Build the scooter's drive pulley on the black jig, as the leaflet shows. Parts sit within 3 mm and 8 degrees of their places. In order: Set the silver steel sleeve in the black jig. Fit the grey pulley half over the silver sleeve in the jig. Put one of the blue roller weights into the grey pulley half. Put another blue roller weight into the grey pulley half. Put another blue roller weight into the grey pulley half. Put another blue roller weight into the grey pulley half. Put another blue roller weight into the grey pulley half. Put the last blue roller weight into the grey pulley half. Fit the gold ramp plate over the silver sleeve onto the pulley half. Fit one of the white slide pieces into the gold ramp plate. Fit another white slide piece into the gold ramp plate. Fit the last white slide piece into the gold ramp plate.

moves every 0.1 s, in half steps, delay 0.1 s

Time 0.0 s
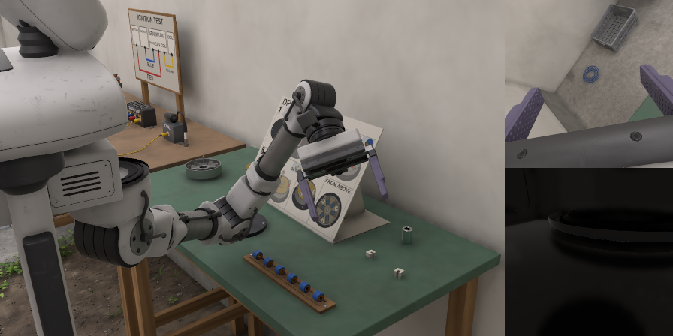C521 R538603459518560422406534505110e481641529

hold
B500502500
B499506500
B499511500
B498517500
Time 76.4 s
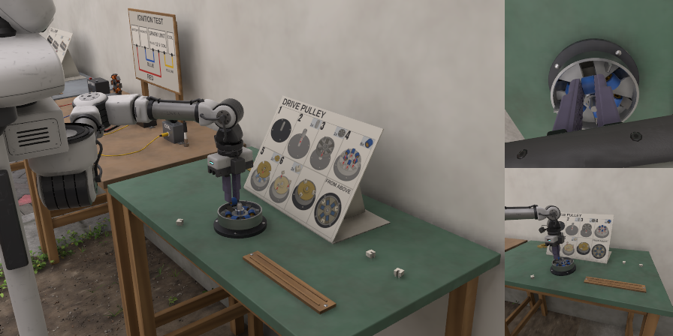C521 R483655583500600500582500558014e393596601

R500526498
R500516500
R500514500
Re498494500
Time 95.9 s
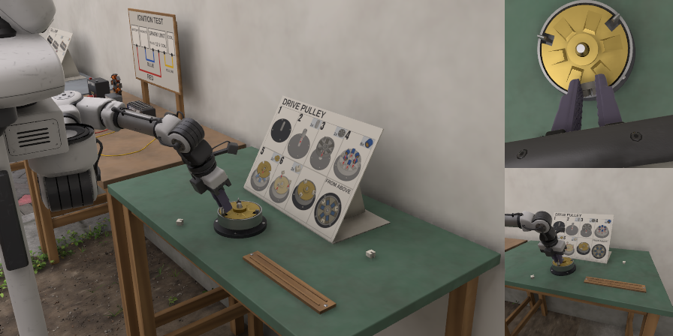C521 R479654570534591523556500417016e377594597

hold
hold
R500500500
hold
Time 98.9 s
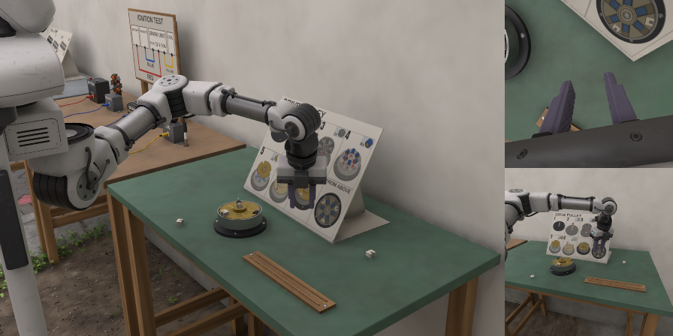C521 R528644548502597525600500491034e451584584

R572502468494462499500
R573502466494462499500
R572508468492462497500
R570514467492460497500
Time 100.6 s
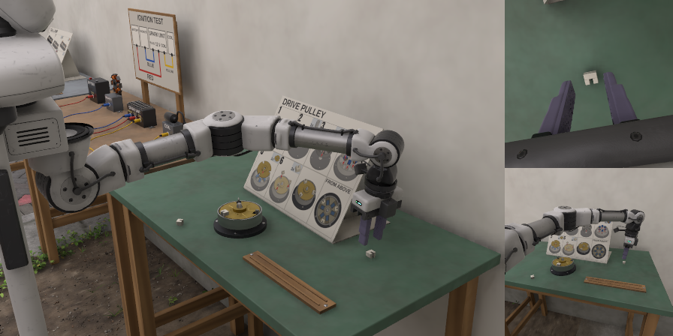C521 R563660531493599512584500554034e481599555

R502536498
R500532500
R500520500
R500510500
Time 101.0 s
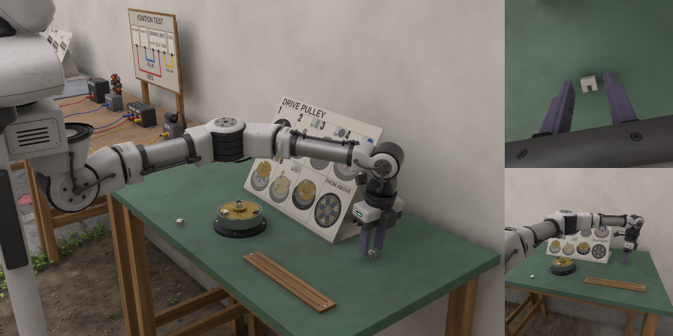C521 R563667531493599512585500553034e482603554

hold
hold
R500500500500500500473
hold
hold
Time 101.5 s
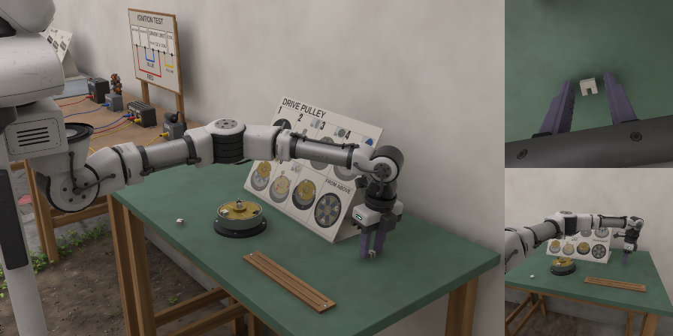C521 R563668531493599512585500553034e482603554

hold
hold
hold
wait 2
R500486500
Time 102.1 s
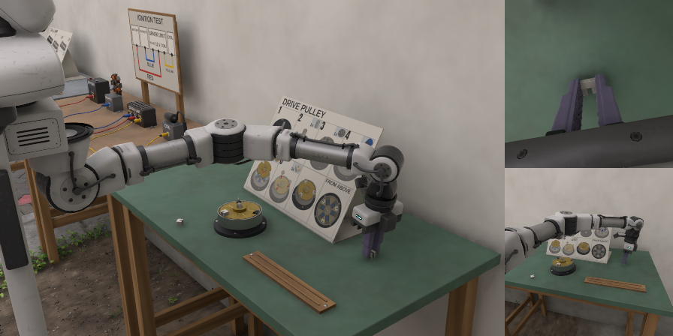C521 R563668531493599512585500553016e482603554

R498470502
R491442505500498500500e492466509
R482422511500492500500e485454518
R459418526500486500500e469450541
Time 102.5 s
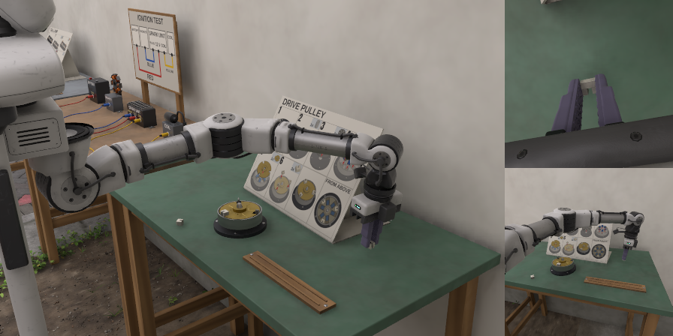C521 R562659532493599512584500554016e481600555

R437432538500480502500e449454562
R419454549500478502500
R410474554500476502500
R405492557500476502500
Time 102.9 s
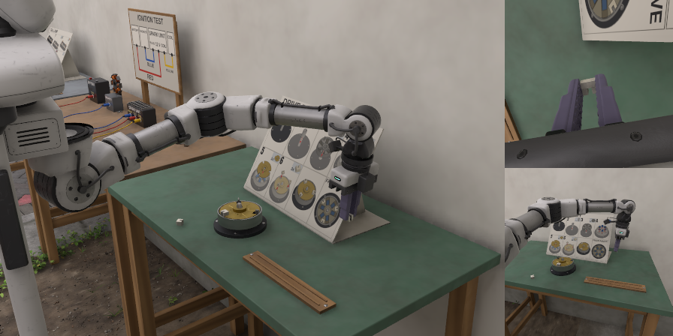C521 R549647540491599511576500565016e472591567

R405498557500476502500e414488575
R403502557500476502500e414486566
R403500557500476502500e408488562
R403502557500476502500e407492555
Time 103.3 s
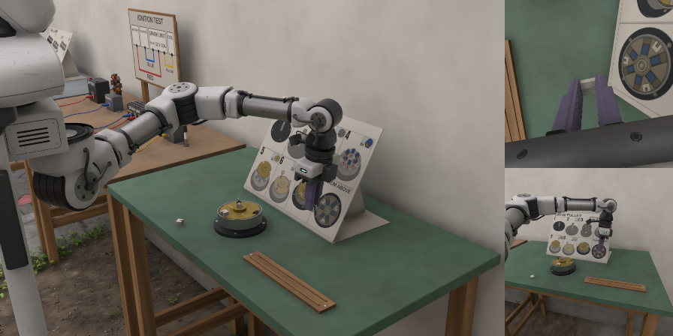C521 R529646552489599509563500577016e454588583

R405504557500478502500e405494549
R407506557500478502500e404496542
R410506554500480500500e403498536
R423508546498484500500e416500526
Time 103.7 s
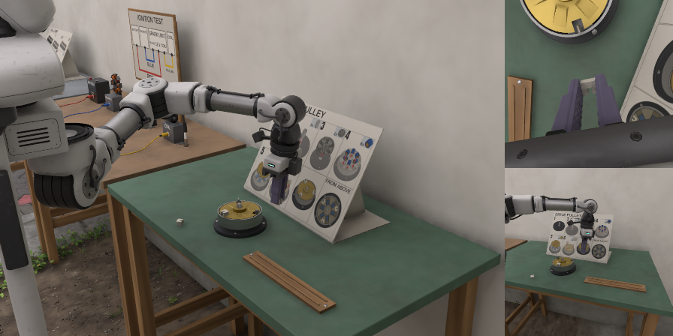C521 R509647564488599507550500587016e434586593

R439512536
R459514524500496502500
R478514512
R491510505
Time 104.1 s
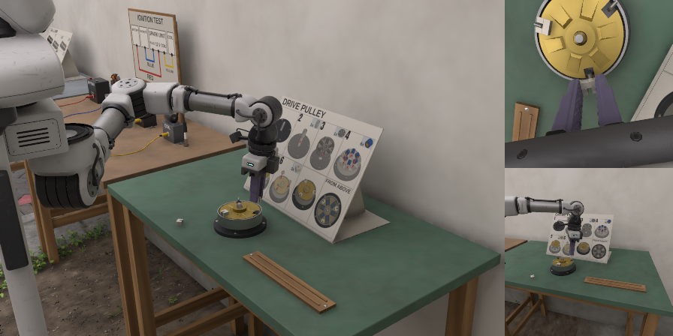C521 R498649571488599506545501589016e420587598

hold
hold
hold
R500508500
R500518500500500498500
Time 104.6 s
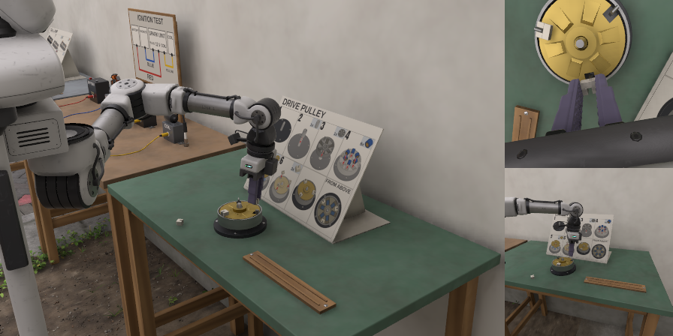C521 R497650571487599506545501589016e419588598

R500522500
R500520500
R500518500
R500518500
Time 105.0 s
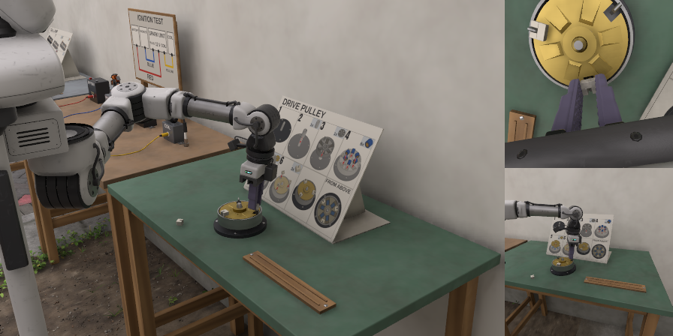C521 R497654571488599506545500589016e418590599

R500516500
R500512500
hold
hold
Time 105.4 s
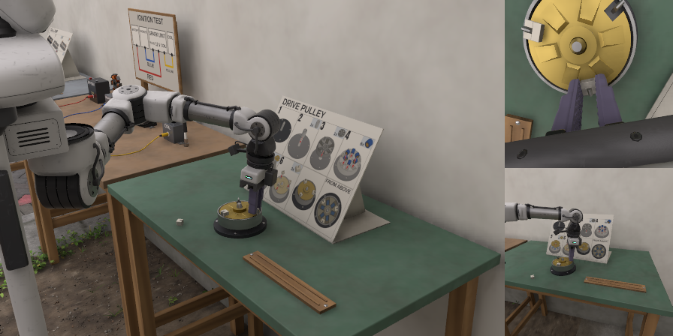C521 R497657571488599506545500589016e419592599

hold
R500500500500500500510
R500500500500500500509
hold
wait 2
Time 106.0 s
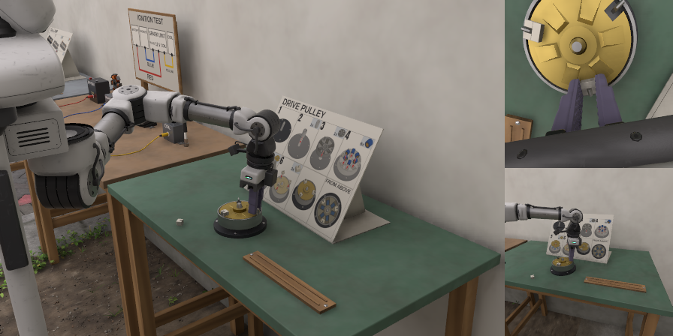C521 R497657571488599506545500589016e419592599

hold
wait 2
R500486500
R498472500e496482497
R488454502498500498500e478472498
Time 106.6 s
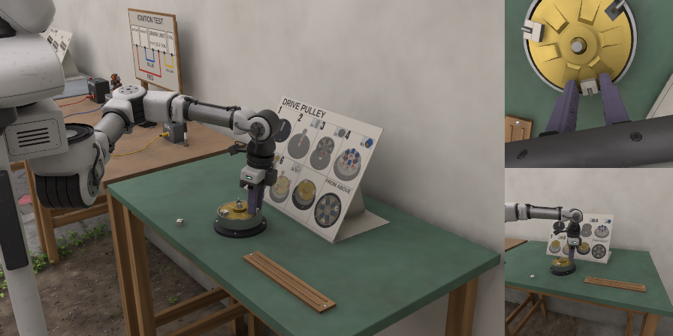C521 R497656571488599506545500589025e419591599

R471448505498496498500e462470500
R439456512499492496500e426478504
R412470516497488495509e396490505
R395484519497486493500e374498499
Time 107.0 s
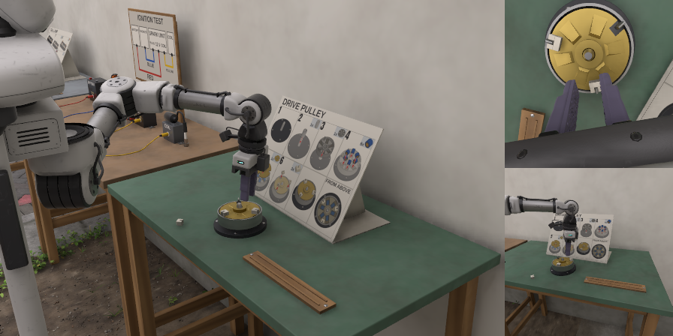C521 R491647572490599505542500591025e410586599

R391494518497484493500e370504490
R391504518497484493500e367512482
R393512518497486493500e369522474
R398526517497486493500e374526464
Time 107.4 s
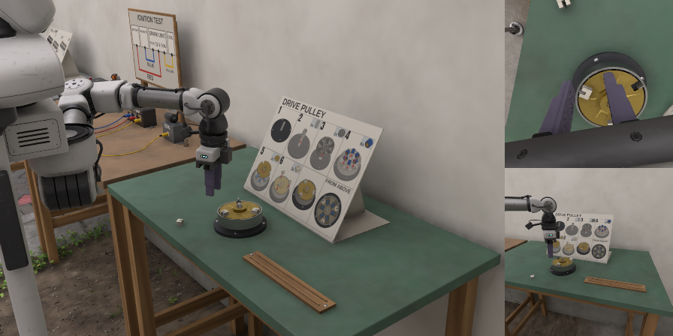C521 R468645577495600502532500595034e383587597

R408540515497486493500
R433552511499490496500
R460556507498494498500
R481546503
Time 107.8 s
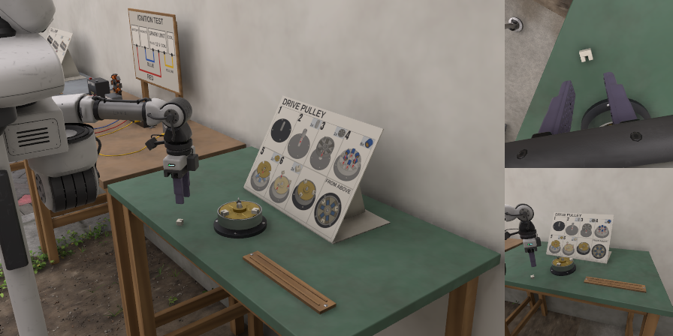C521 R450653580500600500523500597034e359594590

R492530501
R498514500
hold
hold
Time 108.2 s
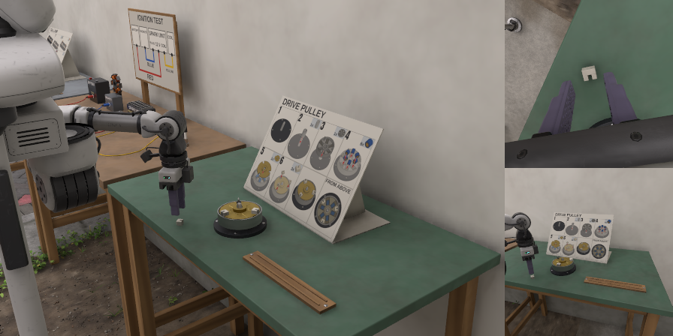C521 R447660580500600500522500598034e356598588

hold
R500508500
R502520500
R502532500
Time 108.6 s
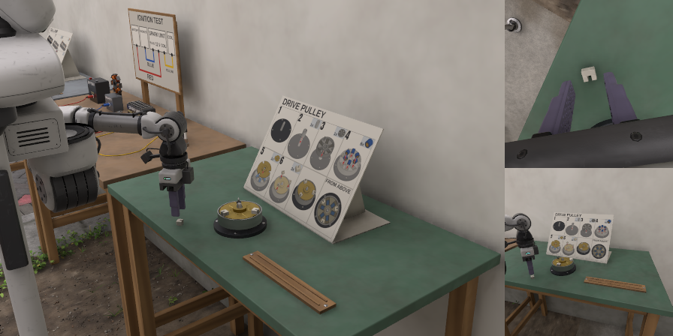C521 R447661580500600500522500598034e356598589

R502536502e506510503
R500528500e500508502
R500518500
hold
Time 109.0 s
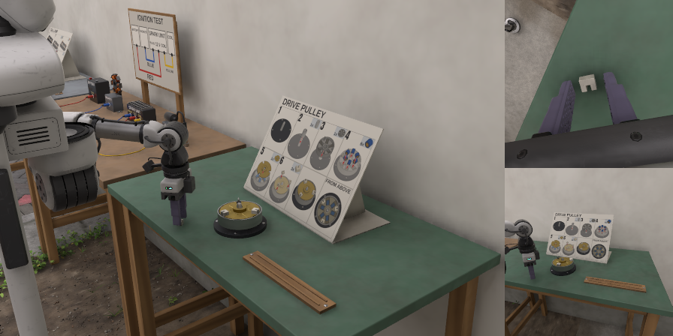C521 R448667580500600500522500598034e357601589

R500504500
hold
R500500500500502500473
hold
hold
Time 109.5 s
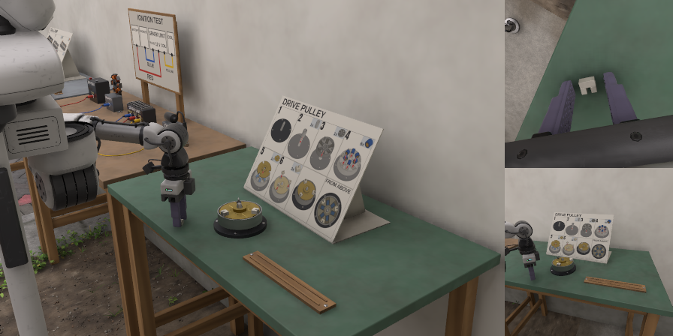C521 R448668581500600500523500597034e357602589

hold
hold
hold
hold
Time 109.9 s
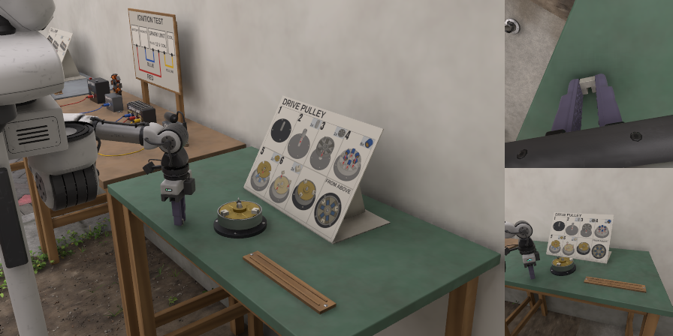C521 R448668581500600500523500597016e357602589

hold
R500484500
R500468500500496500500
R502458500500486500500
R506454501500474500500
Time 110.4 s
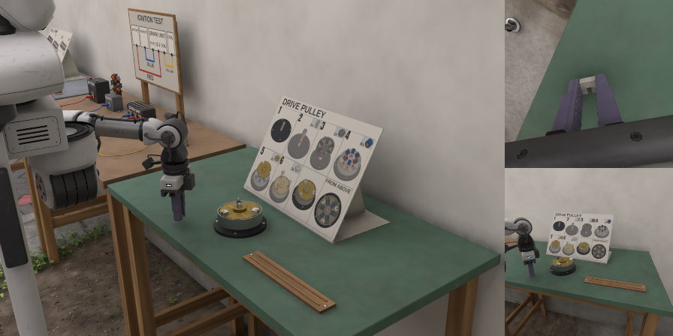C521 R448664581500600500521500598016e357600589

R510458502500466500500e510468500
R512466502500462502500e516468503
R514470502500460502500
R517472505500460500500
